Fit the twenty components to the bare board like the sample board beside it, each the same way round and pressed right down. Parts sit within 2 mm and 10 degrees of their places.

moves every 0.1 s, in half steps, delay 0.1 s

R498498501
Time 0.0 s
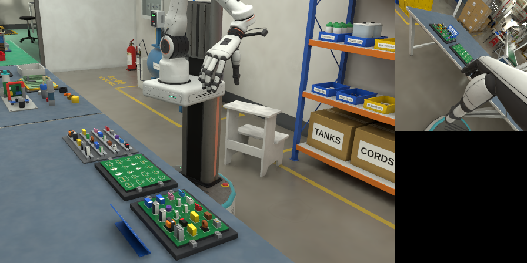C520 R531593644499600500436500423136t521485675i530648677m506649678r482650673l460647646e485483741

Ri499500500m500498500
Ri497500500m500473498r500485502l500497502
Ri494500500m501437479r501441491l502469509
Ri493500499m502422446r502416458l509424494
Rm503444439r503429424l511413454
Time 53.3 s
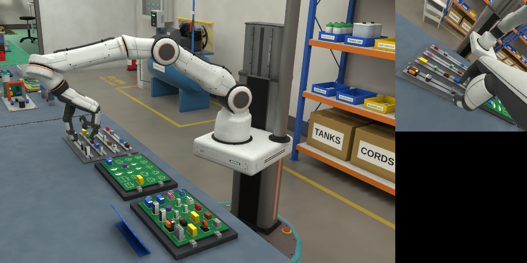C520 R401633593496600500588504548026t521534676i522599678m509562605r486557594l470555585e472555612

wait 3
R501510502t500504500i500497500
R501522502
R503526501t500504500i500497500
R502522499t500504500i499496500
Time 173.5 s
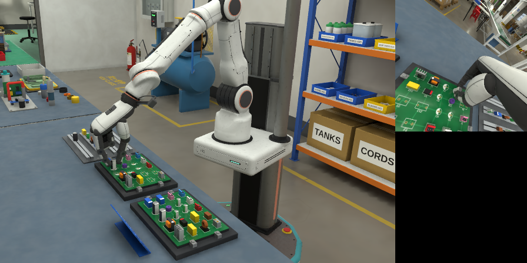C520 R436637550505600502409505458004t522547676i523580678m509564589r485561580l469559573e526516627

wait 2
R502510503
R503512505
R503516505
hold
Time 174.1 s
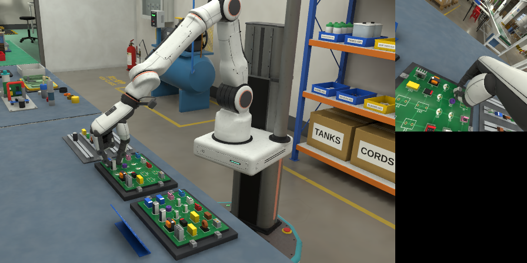C520 R436638550505600501409505458003t522547676i523580678m509564589r485561580l469559573e526516626

R503516505t502521493l500500499
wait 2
R502508503t501511497i502489496
R501500502t500500501i500500501l500500501
R501498502t500499500i500501500
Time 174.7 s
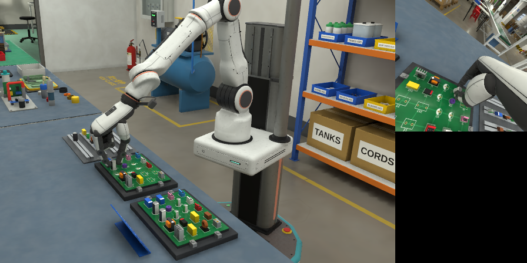C520 R436637550505600502409505458005t522547676i523581678m509564589r485561579l468559572e526516626

R501498502t500499500i500501500
R501496502t500498499i500501499l501500500
R501490502t500497499i499502499
R501478502t500492500i498512499m500499506r500498505l502498503
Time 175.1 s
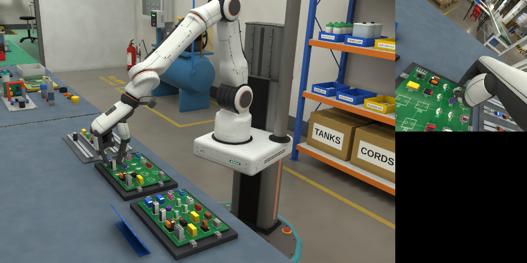C520 R436637550505600502409506458008t521544676i523583678m509564589r485561579l468559572e526516627

R499472503t500487501i498519499l501499504
R496478509t500490501i499516500m500498511r501498510l501498508
R491488521500498500500t500496500i500506500m500500506r500499507l500499505
R482494540498498501500m500501506r500500505
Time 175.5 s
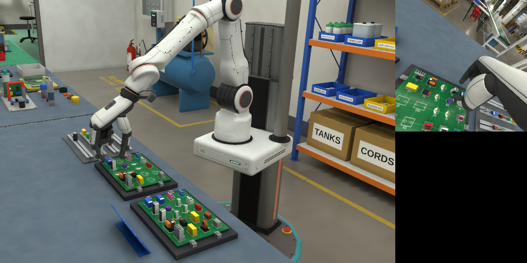C520 R435632552505600502410505458027t521533677i521601678m509562599r486558589l469557580e528516629

R472498560498498501500t500501500m500500503r500500503l501500502
R464500578499498503500m500500503r500500503l501500502
R458498588498498504500m500500503l501500502
R456498592498496504500m500500503r500499502l500500502
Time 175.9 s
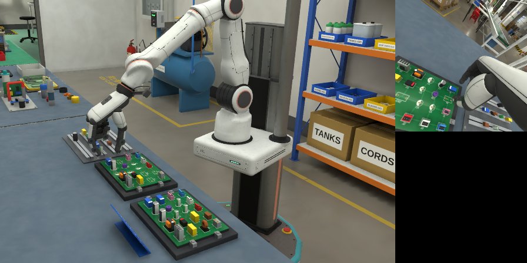C520 R428632567504600500410503456026t521534677i521600678m509562602r486558592l469556582e529515633

R454500593500496504500
R454500593500498504500m500500502l501499502
R456498592500498504500
R460500587500496504500
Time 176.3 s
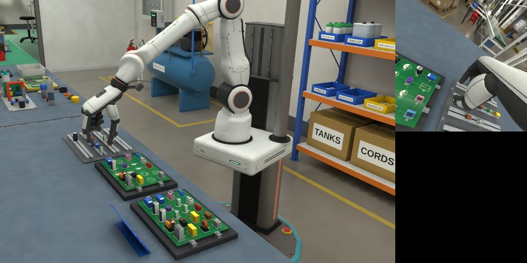C520 R417632586501600499411500454026t521534677i521600678m509562605r486557594l470556584e528515636

R466504577
R474510559501498502500
R482512540501498502500
R490510519
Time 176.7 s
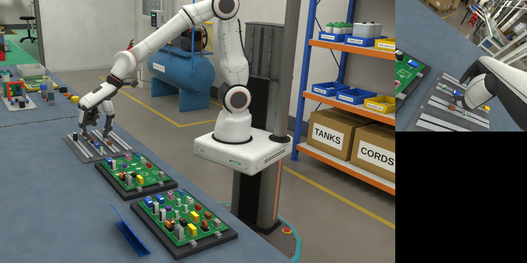C520 R411634599500600498412499452026t521534677i521600678m509562605r486557594l470555584e524516637

R498508508
R501504502
hold
R502500499
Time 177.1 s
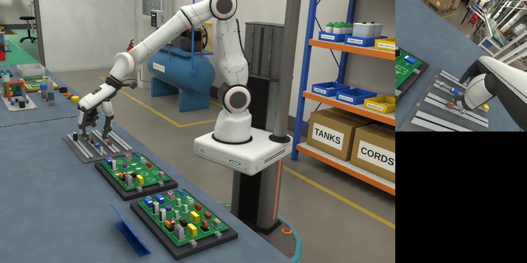C520 R410635600500600498412499452026t521534677i521600678m509562605r486557594l470555584e523516637

hold
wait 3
R500512500t500505500i500496500
R500524500
R500528500
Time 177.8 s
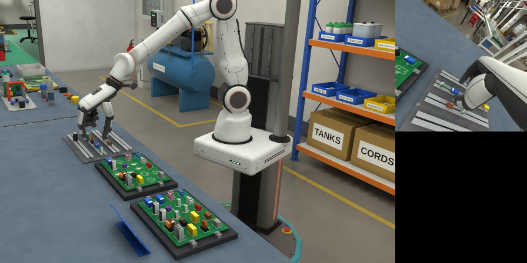C520 R411637600500600499412499452023t522536677i522598678m509562605r486557594l470555584e522516637

R501522502t500504500i500496500
R501514502t500504500
Ri500496500
Rt500504500i500496500
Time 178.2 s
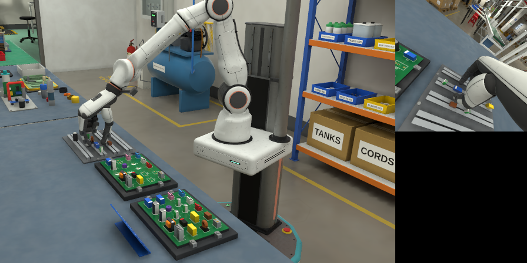C520 R410641600500600499412499452015t522541677i522594678m509562605r486557594l470555584e520517636

Rt500504500i500496500
Ri500496500
Rt499504500i500496500
R502498499t499504500i500496500
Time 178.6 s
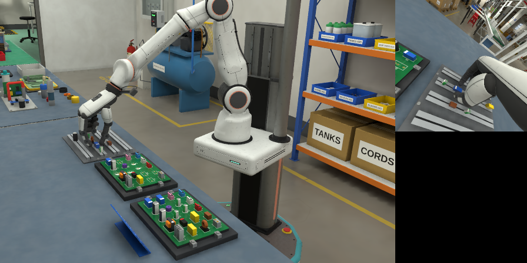C520 R410641600500600499412499452009t522546677i522590678m509562605r486557594l470555584e520517637

Rt499504500i500496500
R502498499t500504500i500496500
Rt500504500i500496500
Rt500504500i500495500
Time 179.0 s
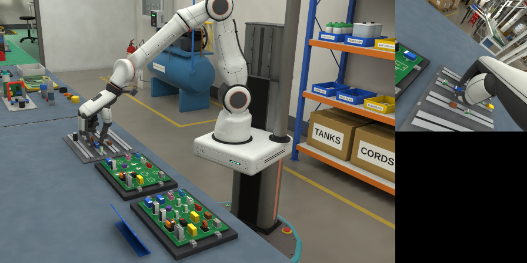C520 R410641600500600499412499452002t521550677i522585678m509562605r486557594l470555584e520517636

Rt500502500i500495500
R502500499t501504499i501496499
R503500501t501513496i502489496m500500497r500500497l500501497
R504500502t502522492i503481492m500499495r500500496l501500496
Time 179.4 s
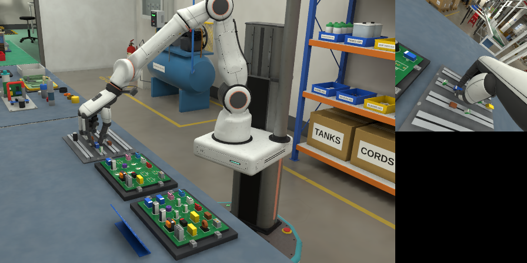C520 R411641600500600499412499452000t521551677i523582678m509562605r486557594l470555584e520517636

Rt503524491i504478491r500500496l501501496
Rt503524491m500500495r500500496l501501496
Rm500500495r500500496
Rr500501496l500501497
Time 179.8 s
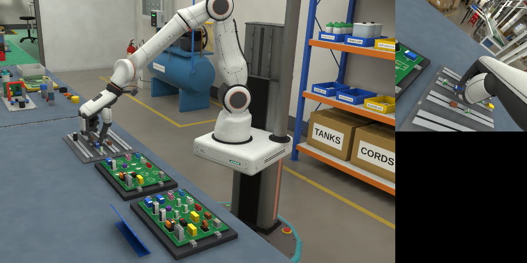C520 R411641600500600499412499452000t521554676i523581678m509562599r486557588l470557579e520517637

Rt501512496i501489496m500499500r500500499l500500499
Rt500499500i499500500m500500503r500500502l500499502
Ri500501500l500500502
Rt500498500i500501500r500500502l501500502
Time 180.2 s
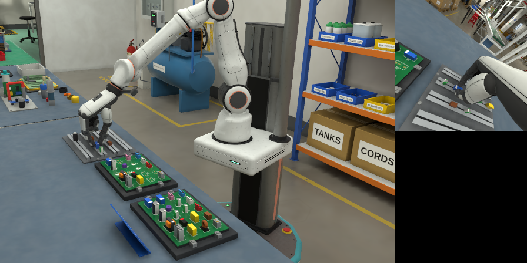C520 R411641600500600499412499452000t521552676i523583678m509561599r486557588l470557579e520517637

Rt500499500i500502500
Rt500498500i500502500
Rt500498500
hold
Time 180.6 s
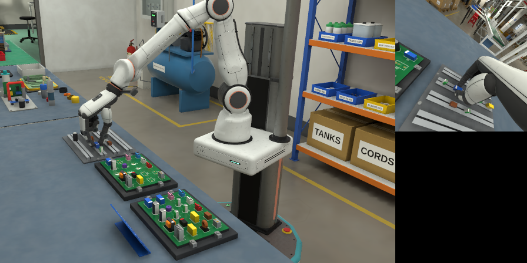C520 R411641600500600499412499452002t521550676i523585678m509562600r486557589l470557580e520517637

Rt500498500m500500503r500500503l500499502
Rt500498500i499501500
Rm499500503r500500503l500500502
Rm499500503r499500502l500500503
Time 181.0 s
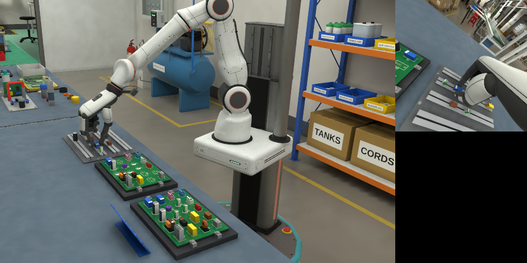C520 R411641600500600499412499452005t521547676i522586678m509562603r486557592l470556582e520517637

Rr499500502
Rm500500502
hold
R502498499
R502494499
R503490501
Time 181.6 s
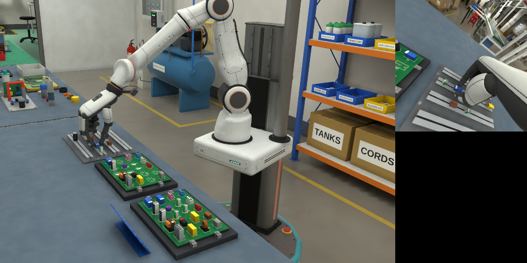C520 R411641600500600499412499452005t521547676i522586678m509562605r486557594l469556584e521516637

R501482502
R501478502
R500474500
R502476499
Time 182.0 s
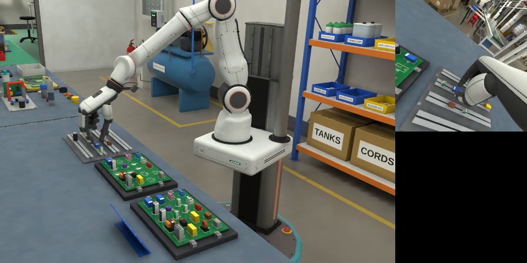C520 R411637600500600498412499452005t521547676i522586678m509562605r486557594l469556584e523516637

R502478499
R503486501
hold
hold
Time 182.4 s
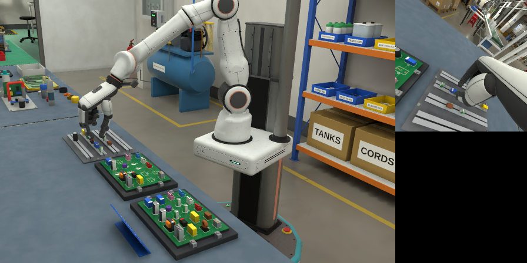C520 R411634600500600499412499452005t521547676i522586678m509562605r486557594l469556584e525516637

R500500500
hold
R500500500t500494500i499505500
R497502499t500488500i499511500
R497502499t500487500i499512500
R499504498
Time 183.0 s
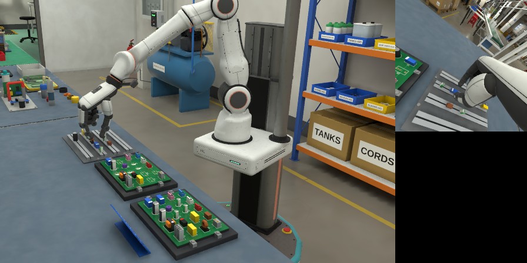C520 R411634600500600499412499452017t521539676i522593678m509562606r486557594l469556584e524516637

R500504500
Rt501499500
R501502502
hold
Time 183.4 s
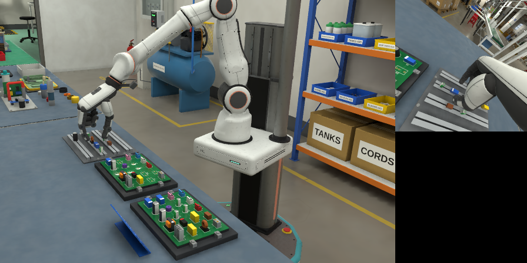C520 R410635600500600499412499452026t521533676i521599678m509562605r486557594l469556584e523516637

hold
R502498499
hold
hold
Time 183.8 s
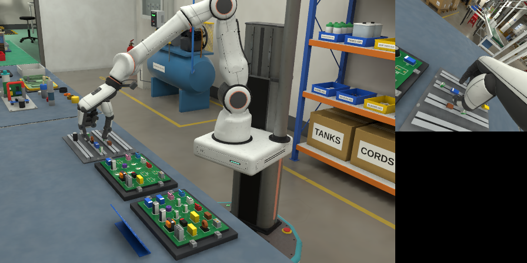C520 R410635600500600499412499452026t521533676i521599678m509562605r486557594l469556584e523516637

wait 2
R501512502t500505500i500495500
R501524502
R500528500500502500500t500505500i500494500
R500522500t500504500i500494500
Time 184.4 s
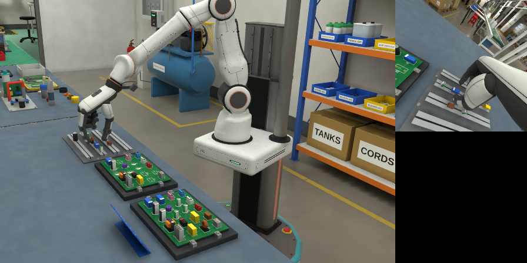C520 R410639600500600499412499452019t522538676i522595678m509562605r486557594l469556584e521516637

R503512501t500503500i500494500
Rt499503500i500494500
R500498500t499504500i500494500
Rt500504500i501494500
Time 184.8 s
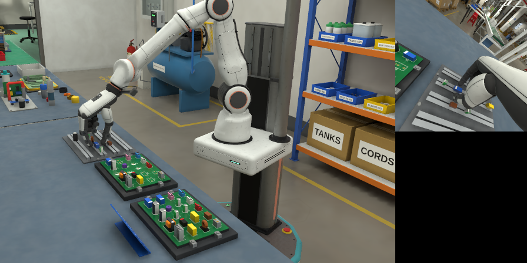C520 R411641600500600499412499453012t521541676i522588678m509562605r486557594l469556584e520517636

Rt500504500i500494500
Rt500504500i501494500
Rt500504500i501494500
R499498498t500504500i501493500
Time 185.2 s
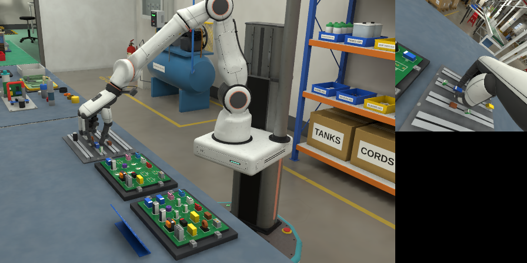C520 R410641600500600499412499453004t521546677i523581679m509562605r486557594l469556584e520517636

Rt500504500i500498499
R502500499t501504499i501494498
Rt501513496i502487495m500500496r500501497l501500498
Rt502521492i504478491r500500496l501501496
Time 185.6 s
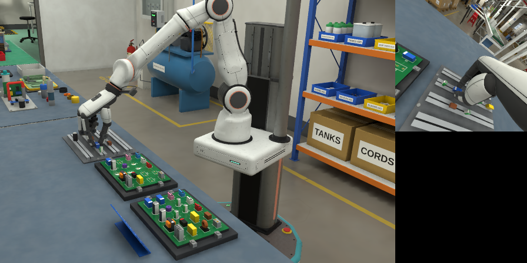C520 R410641600500600499412499453001t521548677i523578679m509562605r486557594l469556584e520517636

R501496502t502523492i504476490m500500495r500500496
R501492502t502523492i504475490m500500495r500500496l501501496
R503482498r500501496l501501497
R508468491m500500496r500501496l501501497
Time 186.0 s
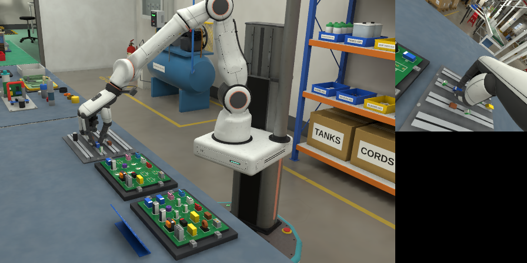C520 R410640600500600499412499453000t521549676i523577678m509562599r486557588l470557579e521516637

R519464477m500500496r500501496l500501497
R533470461
R545480442m500500496r500501496l500501497
R554490430m500500496r500501496l500501497
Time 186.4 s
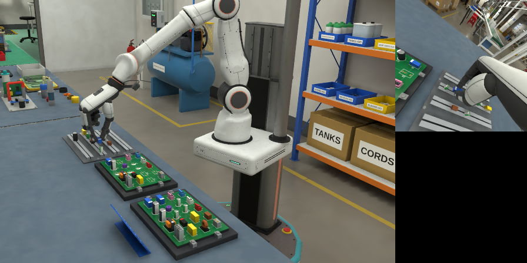C520 R415634593499600499412499453000t521549676i523577678m509562594r486558584l469558576e529515637

R560498424500502500500
R562498419m500501497r499502498l500500498
R560498420
R557502426
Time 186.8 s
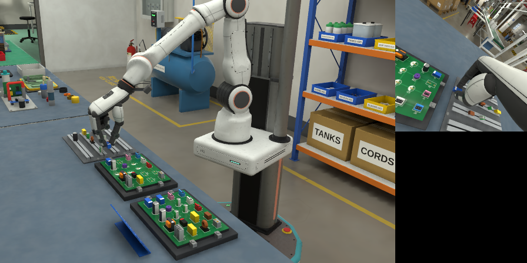C520 R428633577499600499411498453000t521549676i523577678m509563590r486560580l469559573e535514637

R547506437
R534510455499502498500
R524512473
R511510487t503524492m500501499r500501499
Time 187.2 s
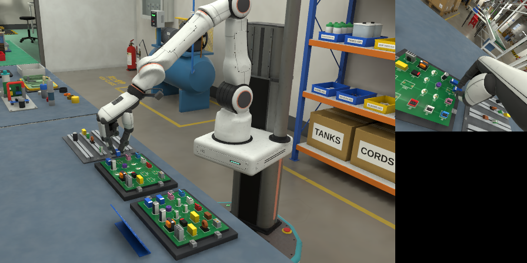C520 R437635565499600500411499454000t521549676i523577678m509563590r485560580l469559572e535514636

R504508495
R502504499497500499500
hold
R499500503
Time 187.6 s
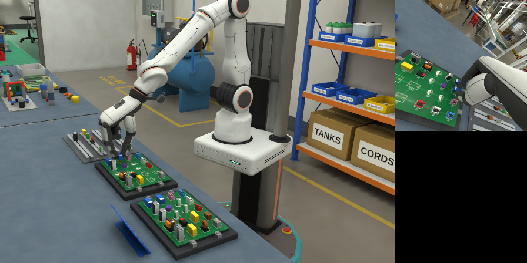C520 R438636564499600499411499454000t521549676i523577678m509564589r486561579l469559572e535514636

hold
hold
hold
hold
R500502500
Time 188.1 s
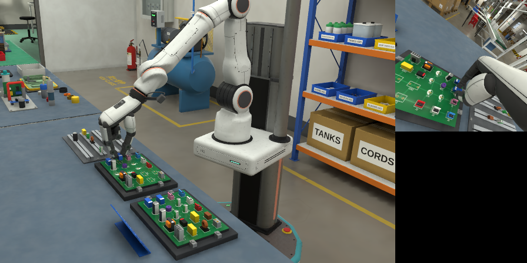C520 R438636564499600499411499454000t521549676i523577678m509564589r486561579l469559572e535514636

R500506500
R501508502498500501500
R501506502
R501504502
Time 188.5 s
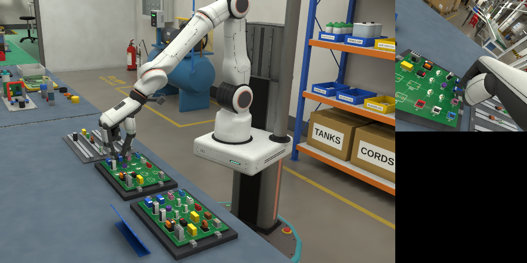C520 R438638564499600498411498454000t521549676i523577678m509564589r486561579l469559572e534514635

hold
hold
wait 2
R500506504
R500510504
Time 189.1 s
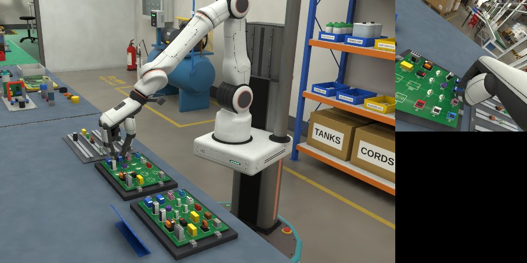C520 R438638564499600498411498454000t521549676i523577678m509564589r486561579l469559572e534514635

R502512503
R503514505
R503514505
hold
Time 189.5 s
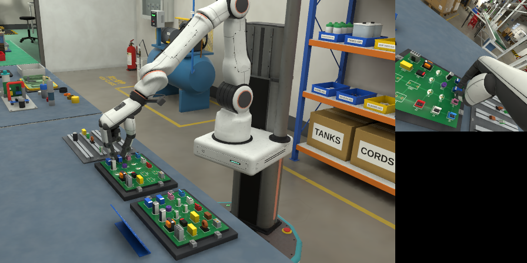C520 R438638564498600497411497454000t521549676i523577678m509564589r486561579l469559572e534514635

hold
R503518505t505534486i507466484m500500501
R503522505t506540483i508461480
R502524508t505540483i508460479
R502524508m500500499
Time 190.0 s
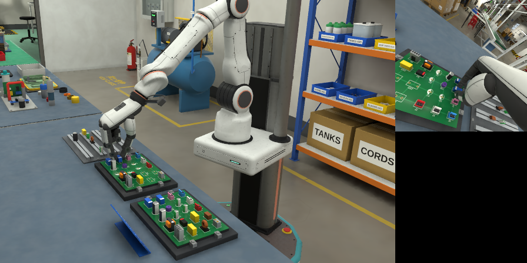C520 R438639564498600497411497454000t521550676i523577678m509564590r486561579l469559572e533514635

R504526507
R504526507
hold
hold
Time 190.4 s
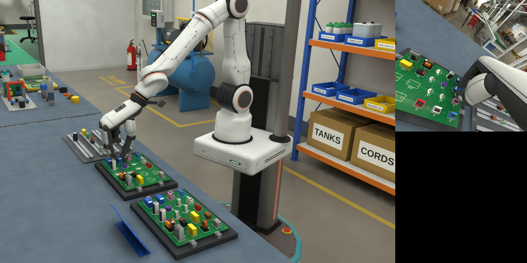C520 R438640564498600497411497454000t521550676i523577678m509564589r486561579l469559572e533515635

R502510503t504530488i506468485
R501500502t501510497i502489496
R500498500t500499500i500501500
Rt500499500i500501500
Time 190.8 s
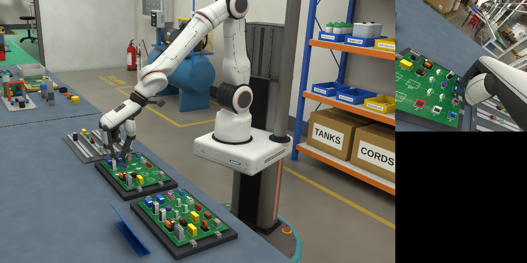C520 R438639564499600498411498454001t521549676i523578679m509564589r486561579l469559572e533515635

R501494502t500499500i500502500
R501488502t500499500i500502500
R503478501t500495500i499506499m500499502r500499502l500499502
R501470502t500489500i498515499m500500503r500496505
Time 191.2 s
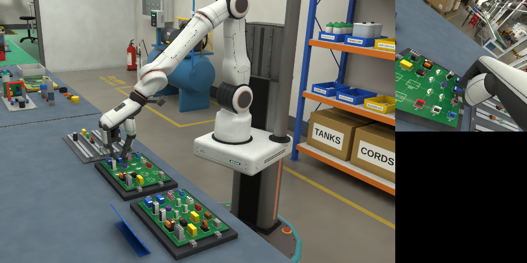C520 R438638564499600498411498454004t521547676i523581679m509564589r486561579l469559572e535514636

R496474505t500485500i498518499m500499507r500497508l501497507
R489482513i499514500m500498512r500499505l501499504
R477492529502500499500t501495500r500500504l501498508
R464496546502498499500t501500500m499501505r500500503
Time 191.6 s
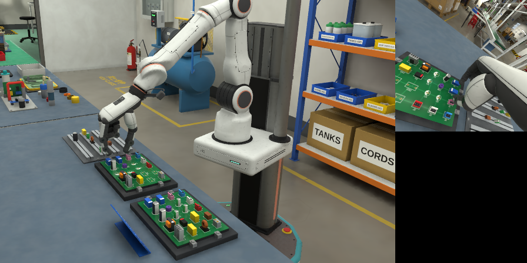C520 R436633566499600498411498454026t521533676i522599678m509562599r486558587l469557578e536514637

R451500560501498497500m500500503l501499506
R445500568501498497500m500500503r500500503
R442500572503498498500m500500503r500500503
R450502565503498498500m500500502r500500503
